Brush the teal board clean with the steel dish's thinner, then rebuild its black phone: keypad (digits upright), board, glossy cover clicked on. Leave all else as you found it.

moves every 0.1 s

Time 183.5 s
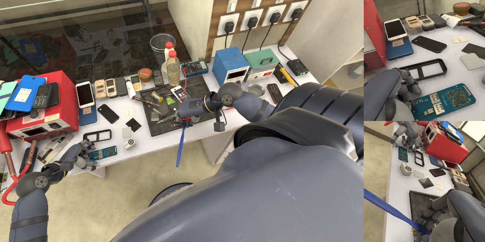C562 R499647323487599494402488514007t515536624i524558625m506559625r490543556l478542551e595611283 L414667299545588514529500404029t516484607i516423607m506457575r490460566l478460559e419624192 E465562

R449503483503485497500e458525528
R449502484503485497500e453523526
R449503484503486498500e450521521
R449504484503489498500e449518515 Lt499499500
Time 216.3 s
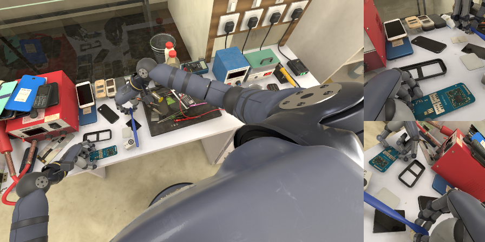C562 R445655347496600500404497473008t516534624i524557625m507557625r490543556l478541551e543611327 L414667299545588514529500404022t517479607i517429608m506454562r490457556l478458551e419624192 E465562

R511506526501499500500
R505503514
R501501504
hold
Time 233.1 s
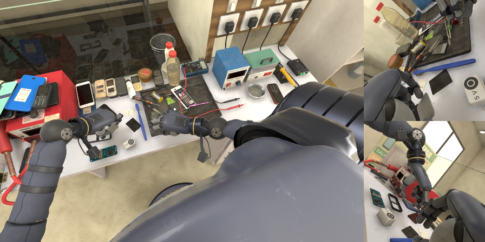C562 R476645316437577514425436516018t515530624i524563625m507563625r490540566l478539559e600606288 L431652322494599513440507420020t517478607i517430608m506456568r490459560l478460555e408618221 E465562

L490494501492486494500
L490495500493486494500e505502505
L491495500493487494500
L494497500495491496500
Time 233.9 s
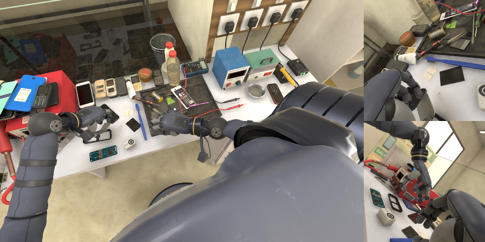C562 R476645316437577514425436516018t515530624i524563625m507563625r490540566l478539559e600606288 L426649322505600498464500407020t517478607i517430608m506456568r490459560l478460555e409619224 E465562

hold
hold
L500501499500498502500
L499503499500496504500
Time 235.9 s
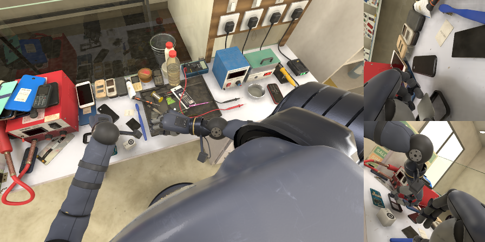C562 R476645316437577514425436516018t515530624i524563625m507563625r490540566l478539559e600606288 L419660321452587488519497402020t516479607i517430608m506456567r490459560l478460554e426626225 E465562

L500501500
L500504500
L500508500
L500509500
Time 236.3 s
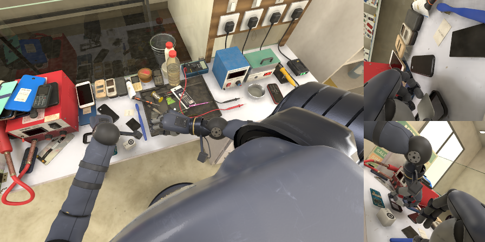C562 R476645316437577514425436516018t515530624i524563625m507563625r490540566l478539559e600606288 L419662321452587488519497402020t516479607i517430608m506456568r490459560l479460555e426626225 E465562

L500508500
L500506500
L500504500
hold
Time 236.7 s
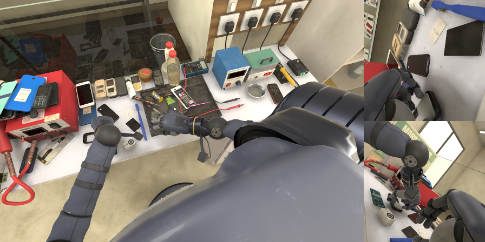C562 R476645316437576514425436516018t515530624i524563625m507563625r490540566l478539559e600606288 L419664321452587489519498402020t516479607i517430608m506456568r490459560l479460555e426626225 E465562

hold
Lt500499500i500502500
Lt500499500i500501500
Lt500502500i500498500
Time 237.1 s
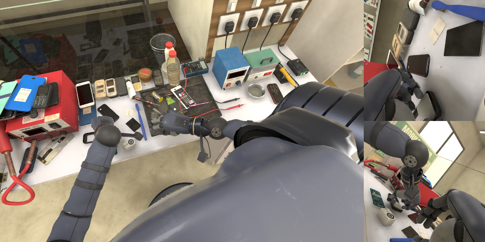C562 R476645316437576514425436516018t515530624i524563625m507563625r490540566l478539559e600606288 L419664321452587489519498402020t516479607i517430608m506456568r490459560l479460555e426626225 E465562

Lt500503500i500497500
hold
Lt500500499
L499499500t500499500
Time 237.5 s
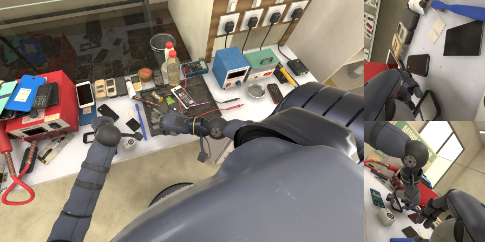C562 R476645316437576514425436516018t515530624i524563625m507563625r490540566l478539559e600606288 L419664321452587489519498402024t516481607i517429607m506456568r490459560l479460555e426626225 E465562

L499496500i500498501
L500491498500499501500i500498501
L500486495500498501500m500500503r500500502l500500502
L501485487500497502500i500499500m500500505r500501504
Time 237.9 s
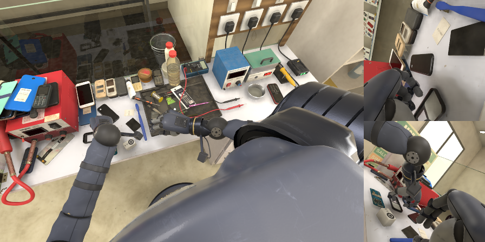C562 R476645316437577514425436516018t515530624i524563625m507563625r490540566l478539559e600606288 L419661319451586488520498402024t516480607i517427608m506456568r490459561l479460555e426626224 E465562

L502486477500496503500t501500499m500500505r500501505l500500503
L502492469500495504500r500501503
L502500466500494505500m500500502r500500502
L502504470500494504500l500501501
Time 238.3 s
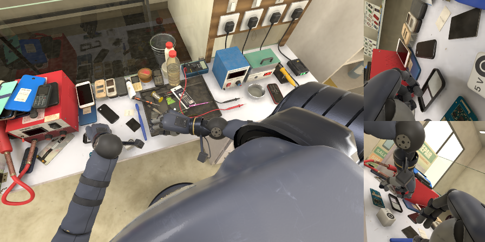C562 R476645316437576514425436516018t515530624i524563625m507563625r490540566l478539559e600606288 L419657307447584485527500404024t516480606i517426608m506456573r490460565l479460558e427628215 E465562

L501505479500496503500
L501504489499498502500
L500502496499499501500l500500501
L500501499
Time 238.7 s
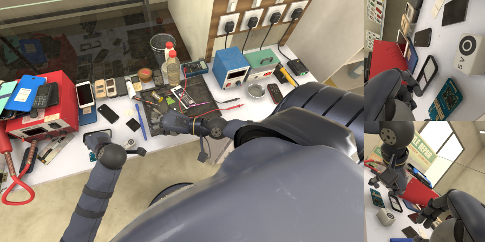C562 R476645316437577514425436516018t515530624i524563625m507563625r490540566l478539559e600606288 L420659301445582482531500405024t517480606i517426608m506456574r490460566l478461559e428629210 E465562

hold
hold
L500505500t499504501i499496499
L500511500
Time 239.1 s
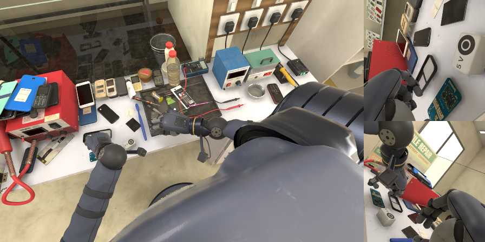C562 R476645316437577514425436516018t515530624i524563625m507563625r490540566l478539559e600606288 L420660301445582482531500405026t516481606i517425608m506456574r490460566l478461560e428629210 E465562

L500515499e498499497
L500515499
L500511499
L501507500
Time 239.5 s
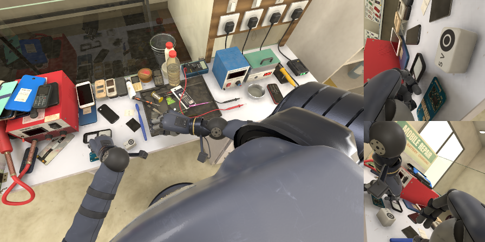C562 R476645316437577514425436516018t515530624i524563625m507563625r490540566l478539559e600606288 L420666300445582482531500405030t516484607i516422607m506456574r490460566l478461560e428629209 E465562

hold
L500500500
Lt501500500
hold
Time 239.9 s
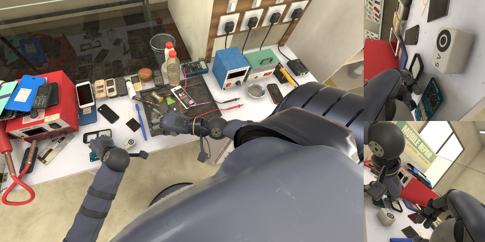C562 R476645316437577514425436516018t515530624i524563625m507563625r490540566l478539559e600605288 L420667300445582482531500405030t515484607i516422607m506456574r490460566l478461560e429629209 E465562

Lt501497499i501504500
Lt501495499i501505500
hold
Lt500496500i500505500
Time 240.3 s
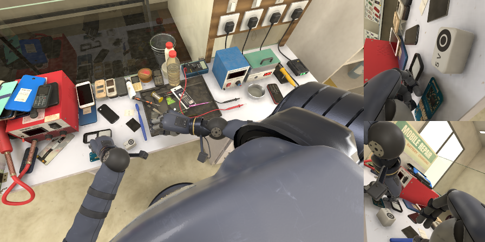C562 R476645316437577514425436516018t515530624i524563625m507563625r490540566l478539559e600605288 L420667300445582482531500405024t516480606i517426607m506456574r490460566l478461560e428629209 E465562

Lt500497500i500505500
Li500505500
Lt500501500i500501500
Lt500498499i500503499m500500498r500500498l501500498
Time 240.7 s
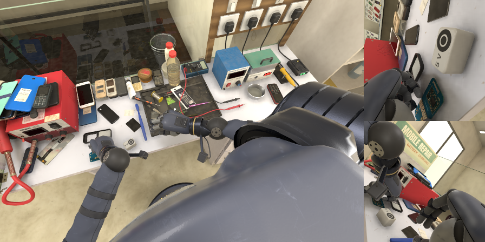C562 R476645316437576514425436516018t515530624i524563625m507563625r490540566l478539559e600605289 L420666300445582482531500405022t516480607i517429608m506456574r490460566l478461560e428629209 E465562

Lt500496499i500504498m500500497r500500497
L500498500i501505498m500500497l501500497
L500495500t501495498i501506498m500500497r500500497
L498491503500501500500m500500497r500500497l501500498
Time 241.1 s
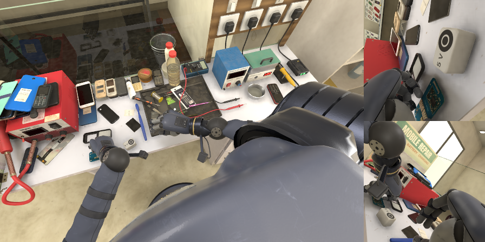C562 R476645316437577514425436516018t515530624i524563625m507563625r490540566l478539559e600605288 L420666300445582482531500405022t516479607i517429608m506456571r490460563l479461557e428629209 E465562

L496488507500502501500t500495498m500500497r500500497l501500498
L491487516499503503500
L486488525499504504500m500500497r500500497l500500498
L483492530499505504500
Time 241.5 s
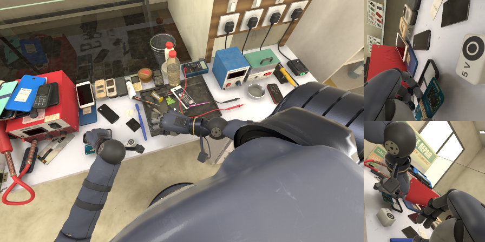C562 R476645316437577514425436516018t515530624i524563625m507563625r490540566l478539559e600606289 L416660307442580484527500404022t517479607i517429608m506456567r491460560l479461554e426628215 E465562

L483496531499505504500m500500497l500500498
L487498524499504503500m500500497r499499498l500499498
L491500515500503502500
L496500508
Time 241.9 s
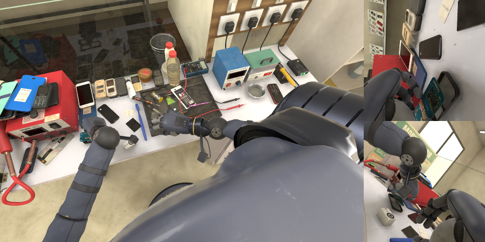C562 R476645316437577514425436516018t515530624i524563625m507563625r490540566l478539559e600605288 L409659318437576486521500402022t517479607i517429608m506456563r490459557l479460552e424625223 E465562

L499500502500501501500m500499499r500498499l500499499
hold
hold
L500502500
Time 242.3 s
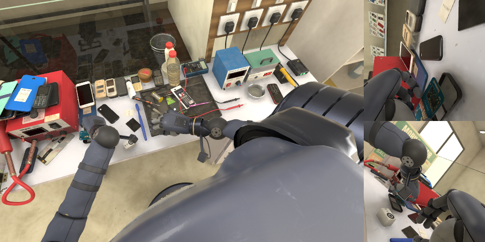C562 R476645316437577514425436516018t515530624i524563625m507563625r490540566l478539559e600605288 L409659319436576487520500402022t517479607i517429608m506455563r490458556l478459551e423625224 E465562

L501504500
L501506500e498500500
L500508500e497500499
L500507500500500499500
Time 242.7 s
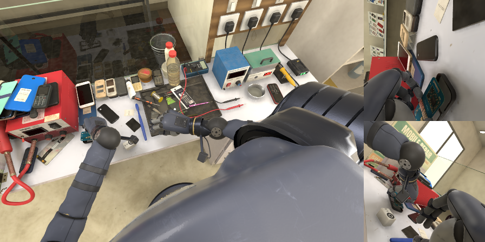C562 R476645316437577514425436516018t515530624i524563625m507563625r490540566l478539559e600606288 L409662319436576487520500402022t517479607i517429608m506455563r490458556l478459551e423625224 E465562

L501505500
L502504500
L502503500
L502502500
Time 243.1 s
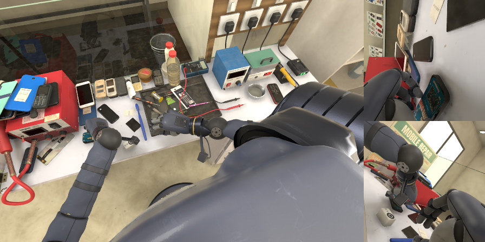C562 R476645316437577514425436516018t515530624i524563625m507563625r490540566l478539559e600606288 L410664319437576487520500402022t517479607i517429608m506455563r490458556l478459551e424625224 E465562

L501502500
hold
hold
Lt500497499i501505498r500499500
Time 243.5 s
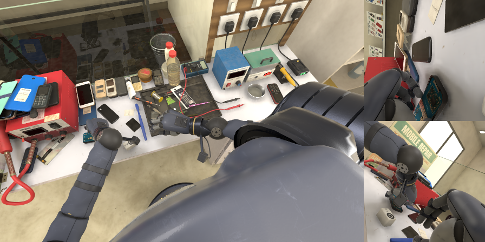C562 R476645316437577514425436516018t515530624i524563625m507563625r490540566l478539559e600606288 L410664319437576487520500402022t517479607i517429608m506455563r490458556l478459551e424625224 E465562

Lt500499500i500502500r500499500
Lt500501500i500499500r500501500
Lt500503500i500498500r500501500
Li500497500
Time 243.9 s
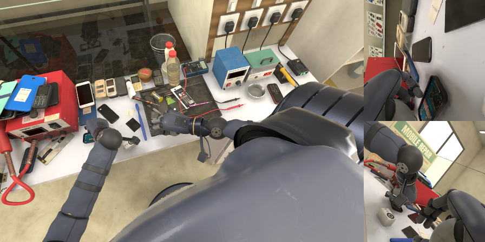C562 R476645316437576514425436516018t515530624i524563625m507563625r490540566l478539559e600606288 L410664319437576487520500402023t516480607i517428608m506455563r490458556l478459551e424625224 E465562

Li500497500m500500501
Li500497500
L500497500
L500493500m500501502r500500502l500501501
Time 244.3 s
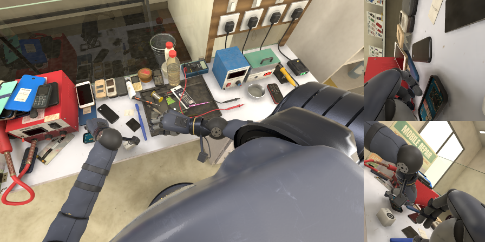C562 R476645316437577514425436516018t515530624i524563625m507563625r490540566l478539559e600606288 L410664319437576487520500402027t517482607i517425608m506455563r490458556l478459551e424625224 E465562

L500488502500502499500m500501505r500500504l500501503
L500486504499505497500t500499500i500501500m500501507r500501503l501502504
L501488508498508494500m500500506r500501506l501501505
L501491512498510491500m500500505
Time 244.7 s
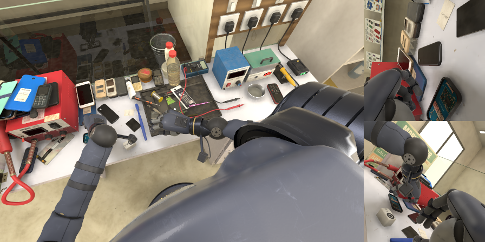C562 R476645316437576514425436516018t515530624i524563625m507563625r490540566l478539559e600606288 L411658321440579490513498401026t517481607i517425608m506457570r490459561l479461555e421624225 E465562

L502494513497512489500m500500504r500501504l500500503
L502495514497513489500r500500502
L502496515498514489500r500500502l500500502
L502497515498514489500
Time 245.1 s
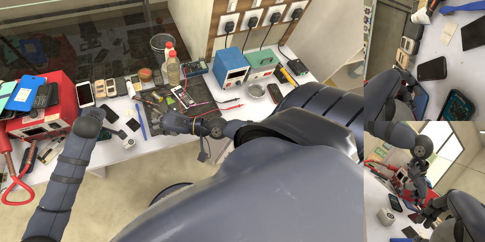C562 R476645316437577514425436516018t515530624i524563625m507563625r490540566l478539559e600606288 L412657328452588497492493401025t517481607i517425608m506457574r490460565l479461558e415621228 E465562

L501499514497513489500
L502500514497513489500
L502500515497513489500
L502500515497513489500
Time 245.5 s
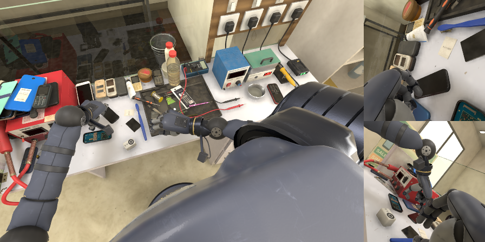C562 R476645316437577514425436516018t515530624i524563625m507563625r490540566l478539559e600606288 L414657334467594501471491405025t517481607i517425608m506457574r490460566l479461559e410616233 E465562

L502501515498514488500
L502502515498514488500
L502503515497513489500
L502503515497513489500
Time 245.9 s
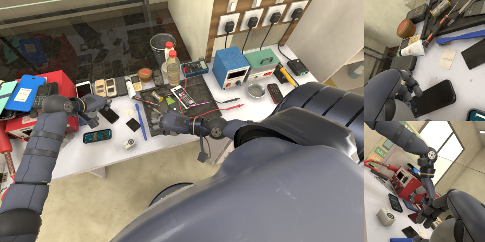C562 R476645316437577514425436516018t515530624i524563625m507563625r490540566l478539559e600606288 L415658341484599502450494413025t517481607i517425608m506457574r490460566l479461559e408611242 E465562

L502504514498513489500
L501504513498511490500
L501503510498508493500
L501501506499506496500
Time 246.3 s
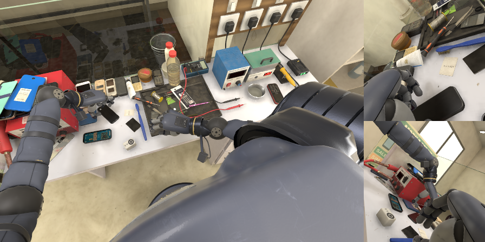C562 R476645316437577514425436516018t515530624i524563625m507563625r490540566l478539559e600606288 L416659347498600500436499423025t517481607i517425608m506457574r490460566l479461559e409604252 E465562

L500501502500503498500
L500500500
hold
hold
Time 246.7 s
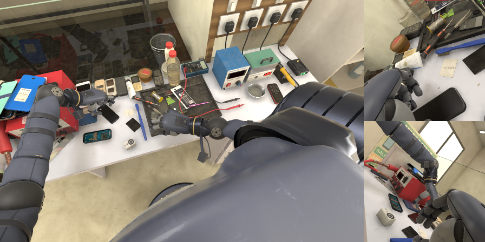C562 R476645316437577514425436516018t515530624i524563625m507563625r490540566l478539559e600606288 L417659347500600500434500425025t517481607i517425608m506457574r490460566l479461559e410603254 E465562

L499505500t499504501i499496500
L499509500
L500512500
L500514500t500501500
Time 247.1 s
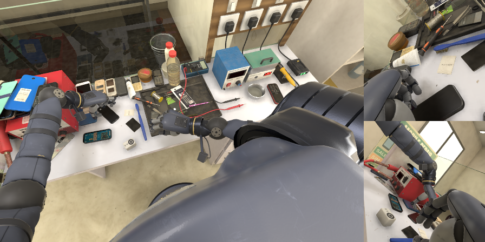C562 R476645316437577514425436516018t515530624i524563625m507563625r490540566l478539559e600606288 L416663347500600500434500425030t516484608i516422608m506457574r490460566l479461559e411604255 E465562

L500512500
L500509500
L500506500
L500503500
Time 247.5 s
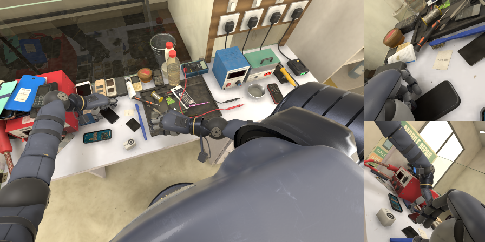C562 R476645316437577514425436516018t515530624i524563625m507563625r490540566l478539559e600606288 L416667347500600500434500425031t516485607i516421608m506457574r490460566l479461559e412604256 E465562

hold
hold
Lt500497499i501504500
Lt500496499i500505500
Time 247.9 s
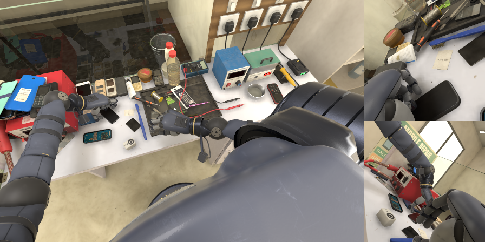C562 R476645316437576514425436516018t515530624i524563625m507563625r490540566l478539559e600606288 L416667348500600500434500425030t516484607i516422608m506457574r490460566l479461559e412604256 E465562

Lt500496499
Li500502500
Lm500500499
L499502499t500496500i501504499m500500497r500500497l500500498
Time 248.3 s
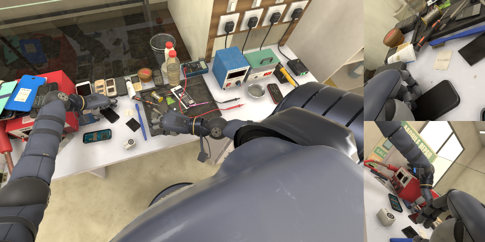C562 R476645316437576514425436516018t515530624i524563625m507563625r490540566l478539559e600606288 L416667348500600500434500425026t517482606i516425608m506457574r490460566l479461559e412604256 E465562

hold
L499500499t500496499m500500497r500500497l501500497
L499497499m500500497r500500497
L499492497500498500500m500500497l501499498
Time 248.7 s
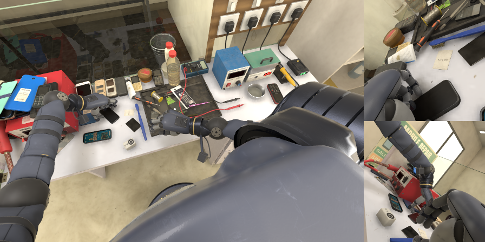C562 R476645316437577514425436516018t515530624i524563625m507563625r490540566l478539559e600606288 L416667347500600500434500425026t517481607i517425608m506456570r490460562l479461556e412604256 E465562

L499488494500494500500t500496499i500505499m500500497r500500497l500500498
L498489488500490500500
L497491484500486500500t500495499m500500497r500500497l500500498
L497493482500483500500
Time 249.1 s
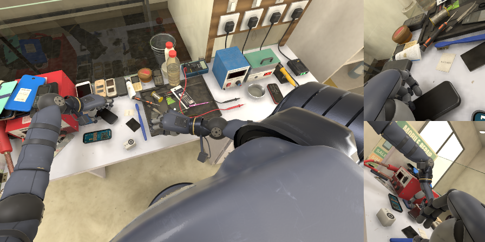C562 R476645316437576514425436516018t515530624i524563625m507563625r490540566l478539559e600606288 L415662343500600500446500416026t517481607i516425608m506456567r491460559l479461554e408609246 E465562

L497494481500482500500i501506498m500500497r499499498l500499498e492512469
L496495481500481500500
L496496481500481500500
L496497480500482500500m500499499r500499499l500499499
